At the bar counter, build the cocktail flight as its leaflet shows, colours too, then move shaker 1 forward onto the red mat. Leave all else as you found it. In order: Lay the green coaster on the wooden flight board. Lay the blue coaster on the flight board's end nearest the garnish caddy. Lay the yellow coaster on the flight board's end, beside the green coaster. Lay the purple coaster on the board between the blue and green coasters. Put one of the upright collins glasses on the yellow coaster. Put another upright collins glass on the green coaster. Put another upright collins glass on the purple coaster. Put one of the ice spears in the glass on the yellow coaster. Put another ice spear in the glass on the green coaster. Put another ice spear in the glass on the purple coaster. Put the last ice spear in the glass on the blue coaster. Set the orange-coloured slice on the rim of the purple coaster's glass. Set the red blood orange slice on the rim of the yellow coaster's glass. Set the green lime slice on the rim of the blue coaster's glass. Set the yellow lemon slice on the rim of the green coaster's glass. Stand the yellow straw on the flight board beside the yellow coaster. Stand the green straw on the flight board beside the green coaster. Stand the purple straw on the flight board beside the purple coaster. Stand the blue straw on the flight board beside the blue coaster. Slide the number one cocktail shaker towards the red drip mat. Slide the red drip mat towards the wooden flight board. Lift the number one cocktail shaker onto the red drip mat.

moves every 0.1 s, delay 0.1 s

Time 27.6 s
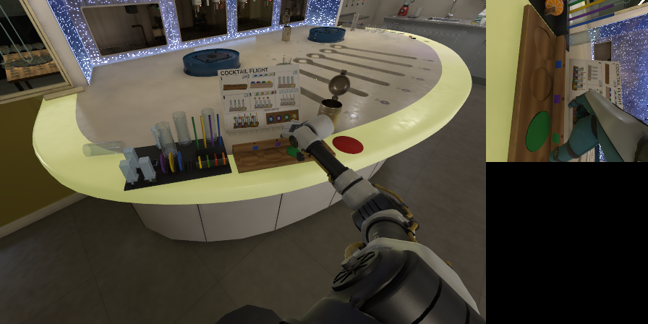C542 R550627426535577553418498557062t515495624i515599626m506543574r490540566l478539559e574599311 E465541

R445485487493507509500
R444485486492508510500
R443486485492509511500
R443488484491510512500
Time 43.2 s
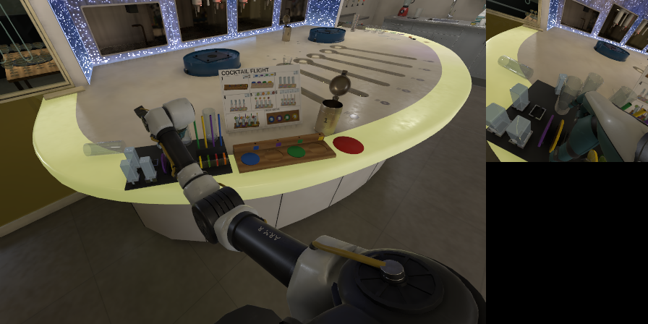C542 R430615401470595493477500597062t515495625i515600625m506544574r490540567l479539560e486594312 E465541

R500515499
R501525498
R500527498500501500500
R500526498
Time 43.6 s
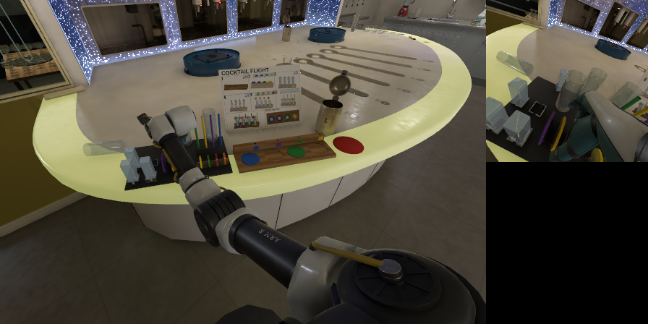C542 R430622401470595493477500597062t515495625i515600625m506544574r490540567l479539560e486596312 E465541

R500523498
R500519499
R500516499
R500509499
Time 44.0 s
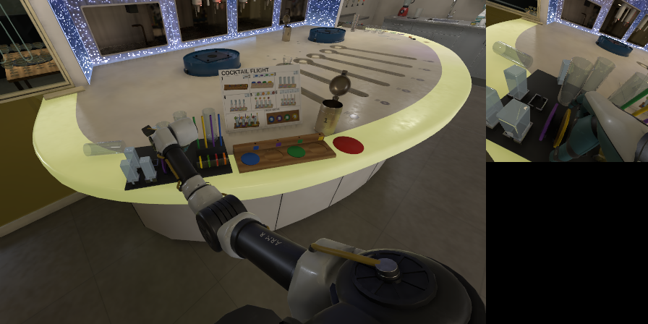C542 R430632401470595492477501597062t515495625i515600625m506544574r490540567l479539560e487599310 E465541

R500503498
hold
hold
Rt500505500i500493501
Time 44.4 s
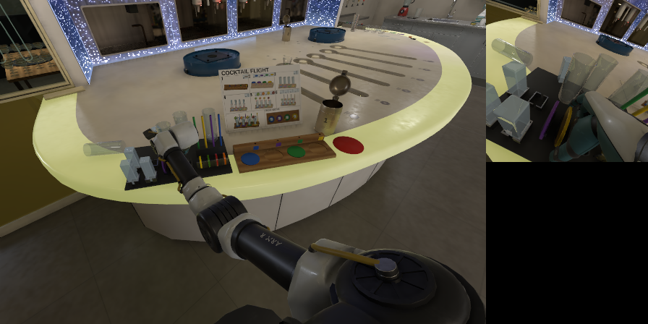C542 R430634401470595493477500597062t515495625i515600625m506544574r490540567l479539560e488600310 E465541

Rt500511500i500487501
Rt500511500i500488500
Ri500502500
Rt500503501i500499501r500500499l500500499
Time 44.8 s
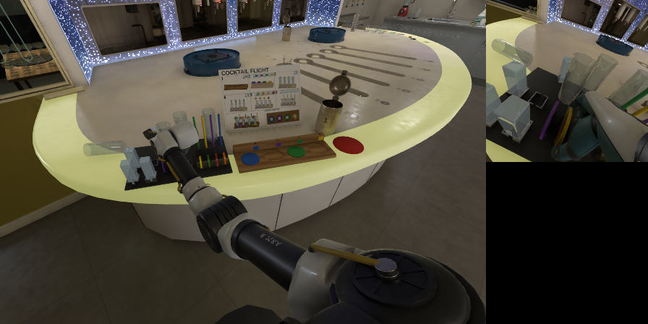C542 R430634401470595493477500597052t515501624i514592625m506544574r490540567l479539560e488600310 E465541

Rt501506501i501492501m500500497r500500497l501501498
Rt500507501i501485501l501501497
Rt500509501i501488501m500500497r500500497
Rt500510500m500500497r500500497l500500498
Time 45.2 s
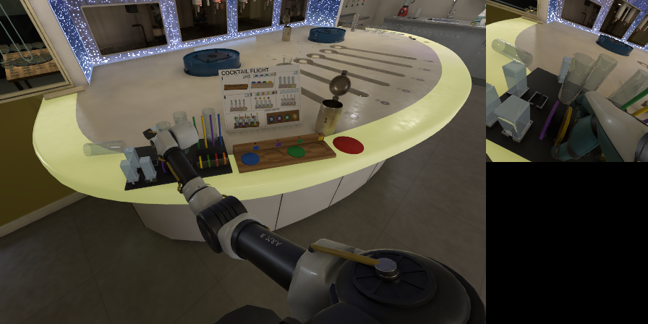C542 R430634401470595493477500597051t515502625i515591626m506544571r490540564l479540557e488600310 E465541

Rm500500497r500500497l500500498
Rt501510500m500500497r500500497l500500498
Rm500500497r500500497l501501498
R500492498
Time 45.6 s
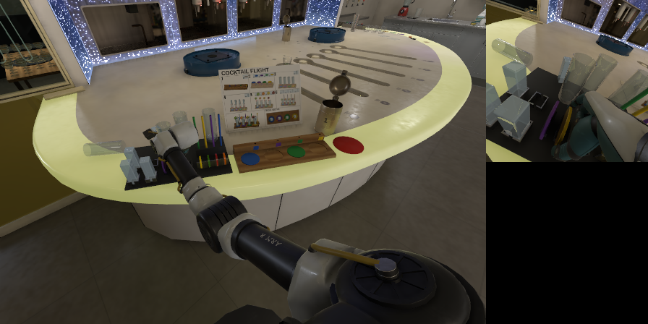C542 R430634401470595493477500597051t515502625i515591626m506544567r490540560l479540554e488600310 E465541

R500481498m500500497r500501497l500501498
R500469499
R500462499
R500464499i500490500m500501498r499501499l500501499
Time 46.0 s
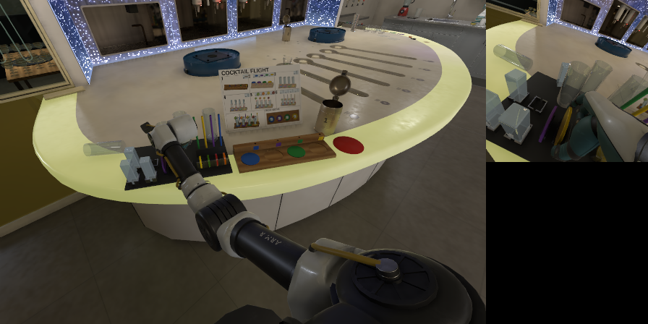C542 R430626401470595493477500597051t515502625i515591626m506544564r490540557l479541552e487599310 E465541

R500469498
R507478499501499498500
R518485500502498497500r500502499l500500499
R533490503503497496500
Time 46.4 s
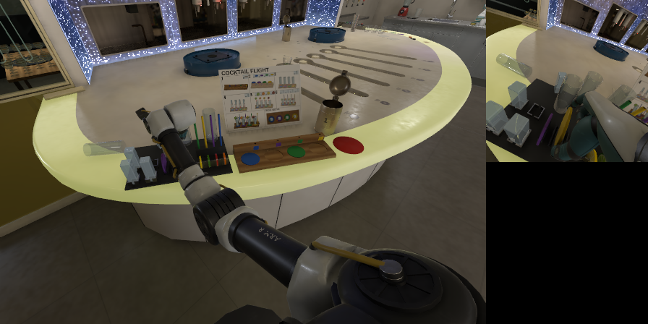C542 R432616401471596493477500597051t515502625i515591626m506545562r490541557l478542551e486595312 E465541

R547492504504496495500
R557492506504495494500
R560493506505495493500
R560494506506494492500
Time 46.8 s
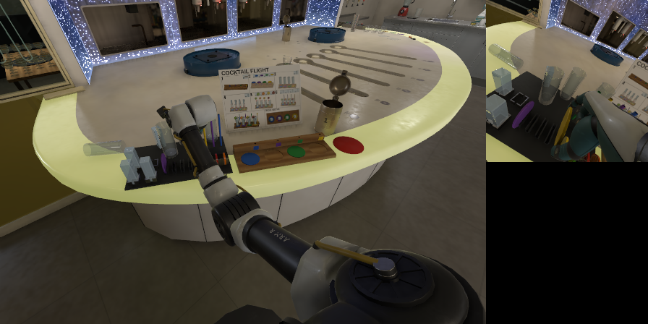C542 R451613403478597497471496596051t515502625i515591626m506545562r490543556l478542551e495601314 E465541

R559496506506493491500
R559497507506493490500
R560499507507493489500
R559501507508492489500
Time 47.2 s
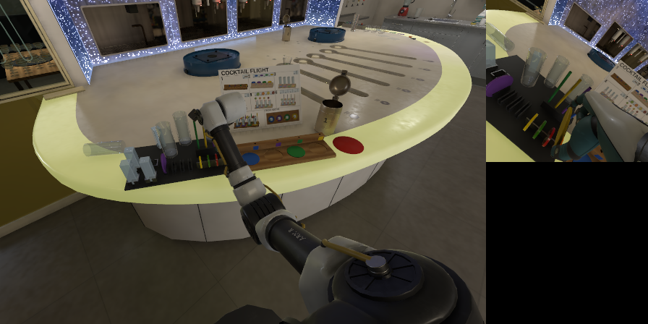C542 R475613407490599504462492592051t515502625i515591626m506545562r490543556l478542551e511606317 E465541

R560502508508492488500
R559502509509491488500
R559503509509491488500
R558505509509491487500
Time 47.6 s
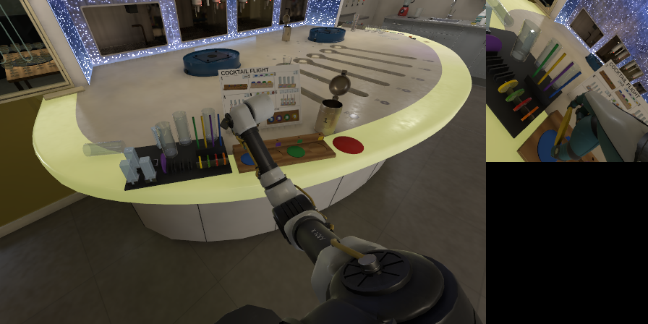C542 R498614411505599515450489586051t515502625i515591626m506545562r490543556l478542551e530609318 E465541

R559507509509491487500
R558508510510490487500
R558508511510490487500
R558509511510491487500
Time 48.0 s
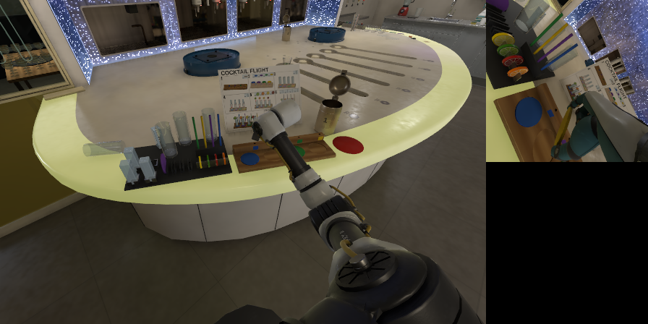C542 R522618415520594529437489577051t515501625i515591626m506545562r490543556l478542551e553607316 E465541

R558510511510491487500
R558511512509491487500
R557511513509491487500
R557511513509492488500
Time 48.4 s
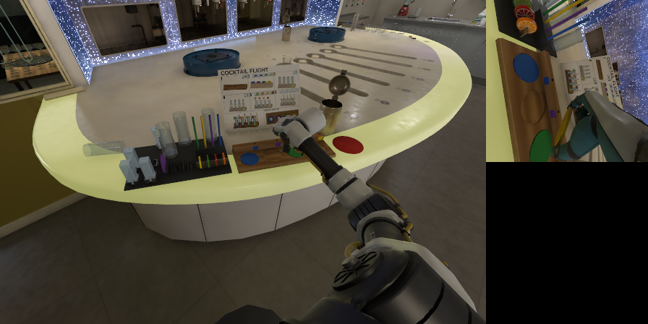C542 R545622421531584544427492567051t515501625i515591626m506545562r490543556l478542551e572600311 E465541

R557512513508492489500
R558512514507493490500
R556511515507494491500
R549510513506495493500
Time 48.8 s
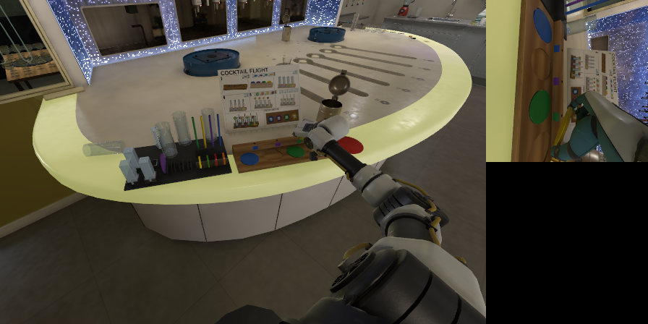C542 R568627428537574556419497559051t515501625i515591626m506545562r490543556l478542551e583591309 E465541

R539508509504496494500
R525509505503497496500
R511510502t499511501
R502510499
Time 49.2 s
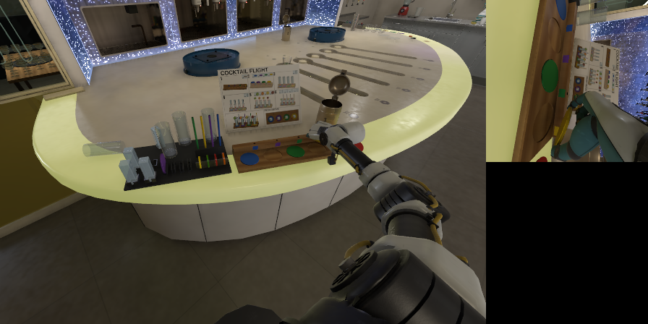C542 R582631432539568562416499554051t515501625i515591626m506545562r490543556l478542551e583589310 E465541

R499505498
R499500498500500499500
hold
hold
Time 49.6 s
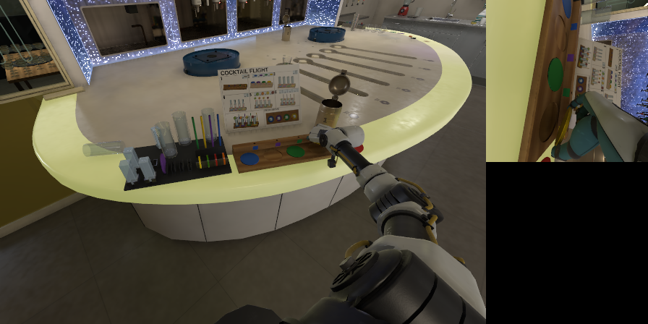C542 R583634432539568562416500554051t514502625i515591626m506545562r490543556l478542551e581591310 E465541

hold
hold
hold
hold
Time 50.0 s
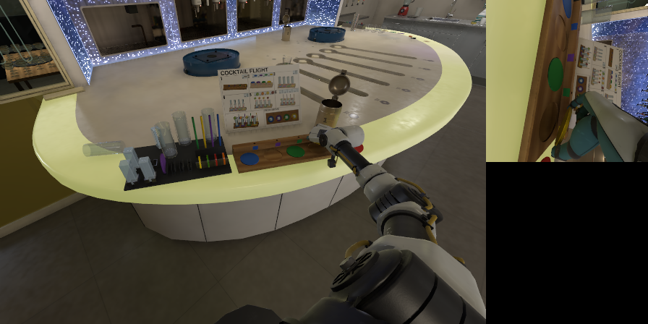C542 R583634432539568562416500554051t514502625i515591626m506545562r490543556l478542551e581591311 E465541

hold
R498497497
hold
hold
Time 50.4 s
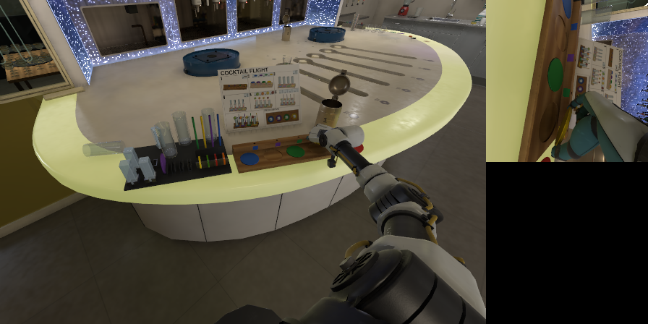C542 R583634432539568562416500554051t514502625i515591626m506545562r490543556l478542551e581591310 E465541

R499498498
hold
hold
R498504498
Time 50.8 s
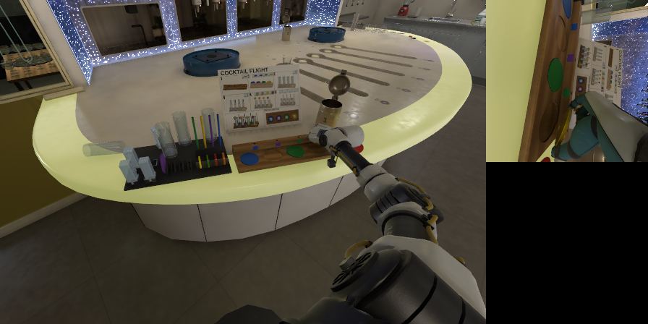C542 R583634432539568562416500554051t514502625i515591626m506545562r490543556l478542551e581591310 E465541

R497509498t501511501
R497511499
R499507499
R500503499
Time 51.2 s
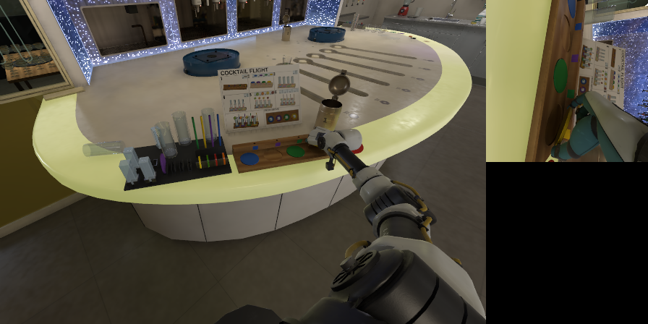C542 R582638432539568562416500554051t515502625i515591626m506545562r490543556l478542551e580593311 E465541

R500502499
R499502499
R499502499
hold
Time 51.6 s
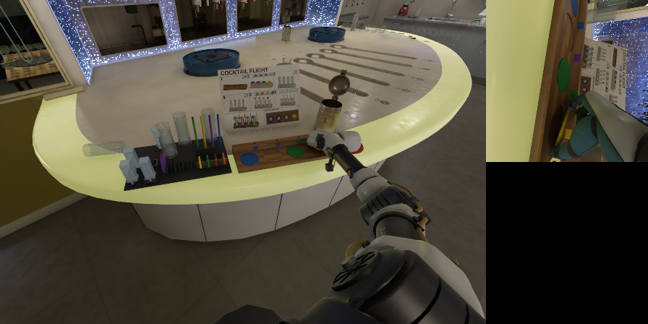C542 R582639432539568562416500554052t515501625i515591626m506545562r490543556l478542551e578594312 E465541

hold
hold
Rt500505500i501495500
Rt499500500i499500500
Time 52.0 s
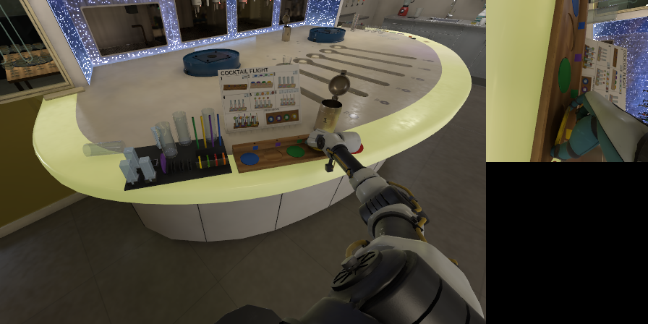C542 R582640433539568562416500554052t516501625i515591626m506545562r490543556l478542551e578594312 E465541

Rt500498500i500502500
Rt500496500i500504500
R499498498i500504500
Ri500505500m500499504r500499502l500499501
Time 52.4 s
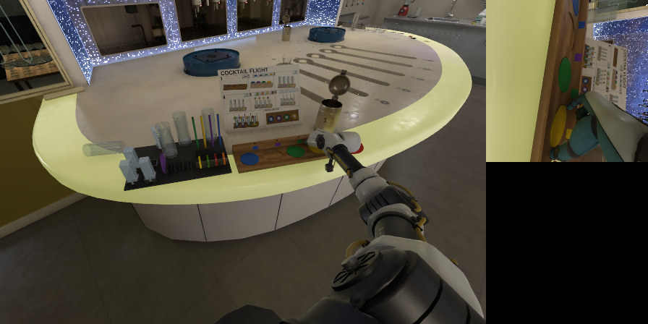C542 R583640433539568562416500554057t516498625i515594625m506545562r490543556l478542551e577594312 E465541

Rt500499500m500499506r500498506l501498505
Rt499498500i500502500m500500506r500499505l500499504
R499492498m500500506r500499503l501498504
R499481498m500500505r500500502l501498503
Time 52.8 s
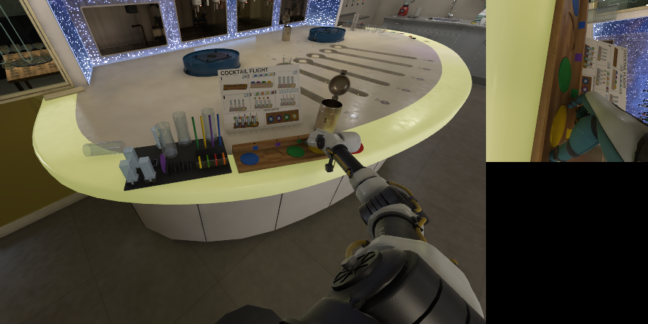C542 R583640433539568562416500554062t515495625i515599625m506544569r490541561l478540555e577594312 E465541

R499472498m500499504r500500502l501499503
R499470498r500500502
R493476497499501501500m500500501r500500502
R483483496498501502500r500500502l500500501
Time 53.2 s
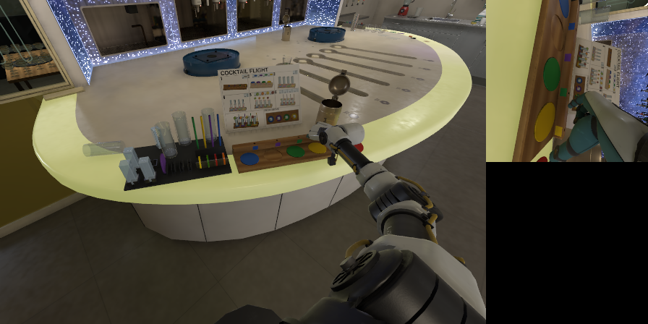C542 R582631433540568562416500554062t515494625i515599625m506543573r490541564l479539558e581590311 E465541

R469487495498502503500l500500501
R455489492497503505500r500499501
R445488490496504506500r500499501
R441487488495505507500
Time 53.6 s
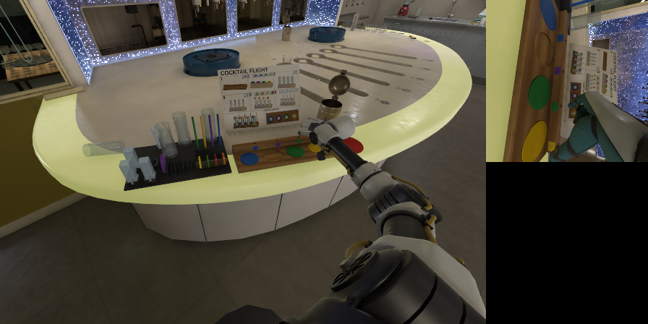C542 R569626430538572558418498557062t515494625i515599625m506544574r490540565l479539559e581591311 E465541

R440488487495506507500
R441490487495506508500
R441490486494506509500
R441490486493506509500
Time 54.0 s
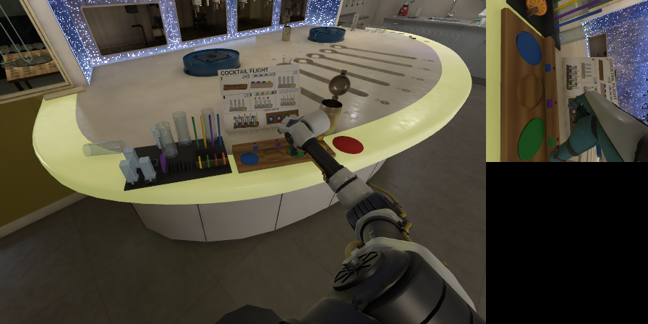C542 R546623426534580550423494563062t515494625i515599625m506544574r490540566l479539559e572599312 E465541

R441491485493507510500
R442492484493508510500
R442492483492508511500
R442491483492508511500
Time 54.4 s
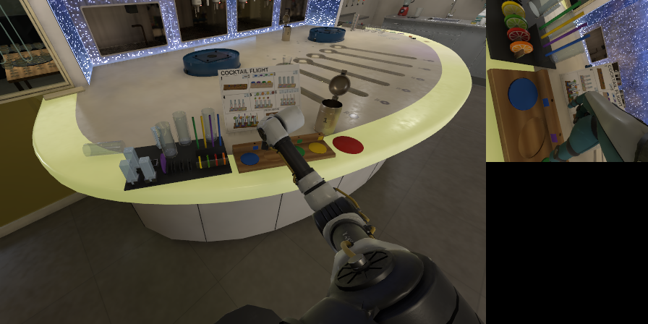C542 R523620420527588538431490572062t515494625i515599625m506544574r490540566l479539559e555607315 E465541

R442492483492508511500
R442493483491508512500
R443493483491509512500
R443493483491509512500
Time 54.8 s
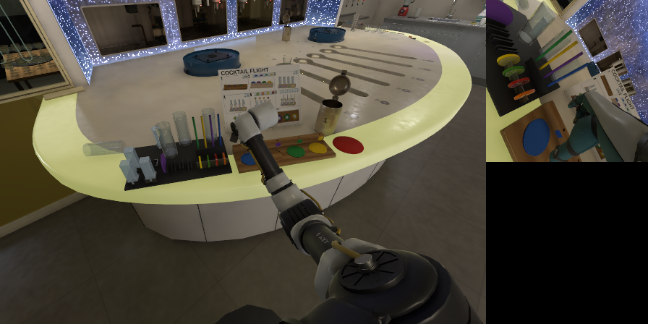C542 R500618413516596525441489580062t515494625i515599625m506544574r490540566l479539559e535611316 E465541

R443493483491509512500
R443493483491509512500
R443493484492509513500
R443494484492508512500
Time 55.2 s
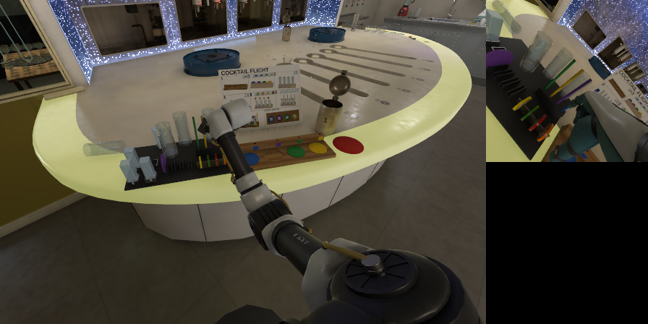C542 R477617407502599512454490588062t515494625i515599625m506544574r490540566l479539559e515610316 E465541

R443494486492508512500
R442493487492508511500
R442493488492508511500
R441493489493507510500
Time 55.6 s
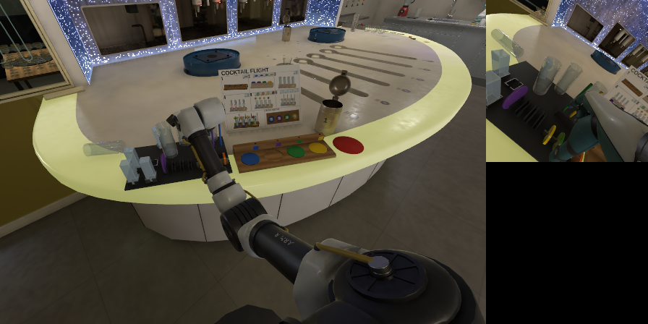C542 R454615402486599502465494594062t515494625i515599625m506544574r490540566l479539559e499605313 E465541

R442493491494507509500
R442493493495506508500
R449493495496505507500
R460495497497503506500
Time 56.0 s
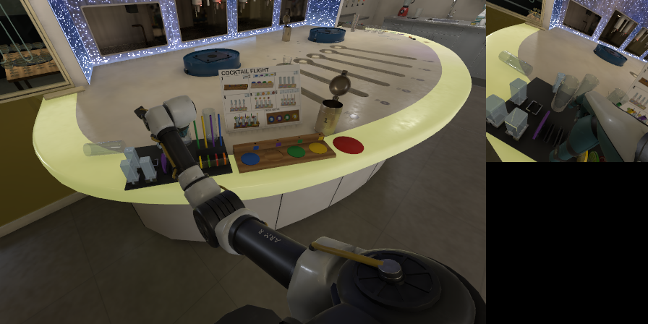C542 R431613399474597495474498597062t515494625i515599625m506544574r490540566l479539559e486596311 E465541

R475500498498502504500
R488507499
R497509499500501501500
hold
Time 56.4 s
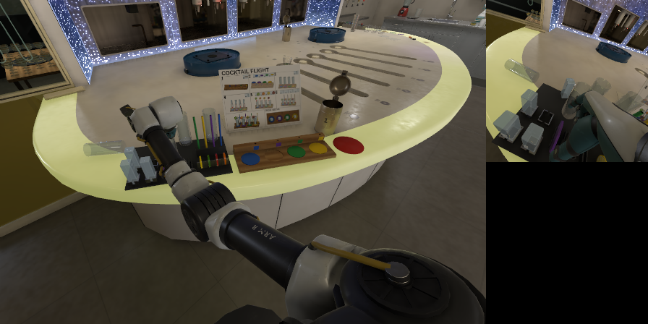C542 R422614399470595493477500597062t515494625i515599625m506544574r490540566l479539559e481590311 E465541

hold
hold
hold
hold
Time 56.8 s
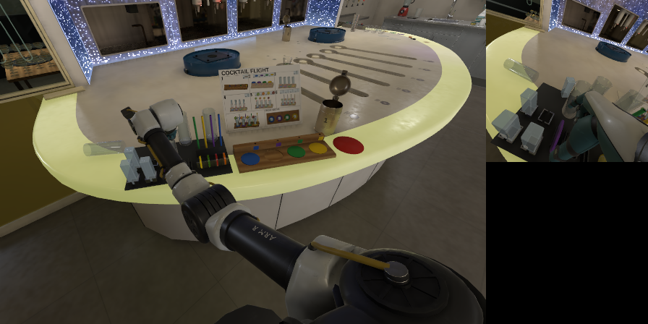C542 R422615399470595493477500597062t515494625i515599625m506544574r490540566l479539559e481591311 E465541

hold
hold
hold
hold
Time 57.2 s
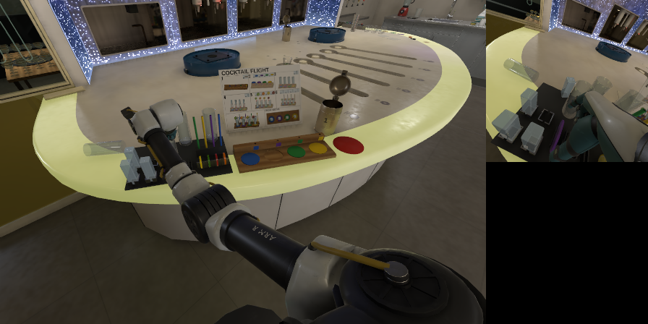C542 R422615399470595493477500597062t515494625i515599625m506544574r490540566l479539559e481591311 E465541

R501499499
hold
hold
hold
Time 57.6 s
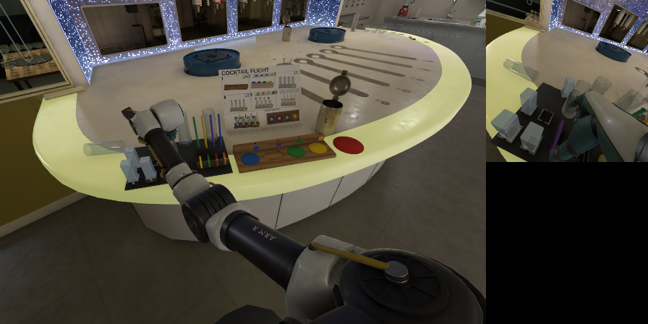C542 R422615399470595493477500597062t515494625i515599625m506544574r490540566l479539559e481591311 E465541

R500506498
R500515498
R501524498500500499500
R501527499
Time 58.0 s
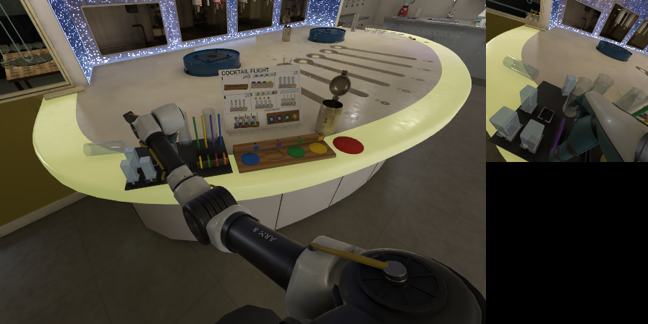C542 R422620399470595493477500597062t515494625i515599625m506544574r490540566l479539559e482592311 E465541

R501526499
R500523499
R500519498
R500516498
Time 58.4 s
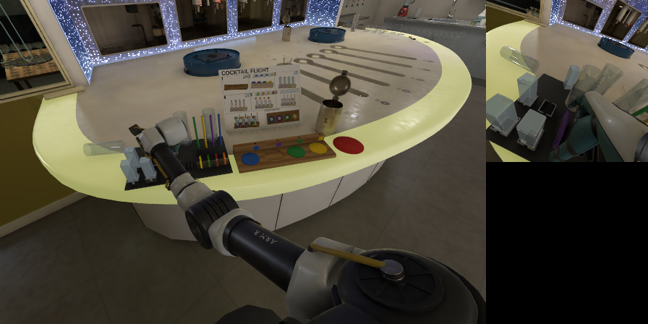C542 R422630399470595493477500597062t515494625i515599625m506544574r490540566l479539559e483595310 E465541

R500509498
hold
hold
Rt500504500i500494500
